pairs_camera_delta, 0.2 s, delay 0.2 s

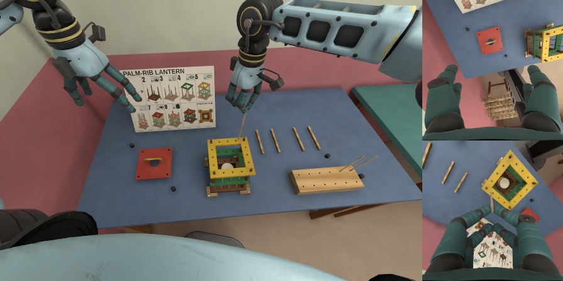R 89 -106 497, -1 57 82, -71 57 -41, 2, tips 19 -9 131, 19 9 131, -19 8 131, -19 -7 131. L -248 -100 406, 0 55 84, 98 14 -10, 112, tips 19 66 131, 19 -66 131, -19 -66 131, -19 66 131. Base. Camera 719, 0 -55 -84

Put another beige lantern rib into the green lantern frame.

R: position x=-9 y=+5 z=+4 rotation rx=-0.6 ry=+0.0 rz=-0.1 grip=-2 thumb thumb_x=+0 thumb_y=+1 thumb_z=-1 index index_x=+0 index_y=-2 index_z=-1 middle middle_x=+0 middle_y=-1 middle_z=-1 ring ring_x=+0 ring_y=+1 ring_z=-1 | L: position x=+0 y=+0 z=+0 | base forward=+0 left=+0 turn_left=+0.0
